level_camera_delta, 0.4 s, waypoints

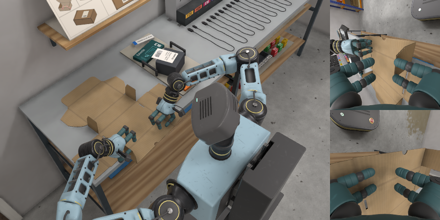R -65 1110 797, -36 83 -43, -53 -56 -64, 35, tips 19 -25 110, 19 26 111, -19 26 111, -19 -25 110. L -172 1035 668, 47 68 57, -44 73 -52, 33, tips 19 23 109, 19 -26 111, -19 -26 111, -19 23 109. Base. Camera 1122, -3 78 63, 100 3 0

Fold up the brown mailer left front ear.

R500507499498501501505t500491504i500500500m500500500r500491505 L528548535484500513503t500503502i500500500m500500500r500507504 B500500500
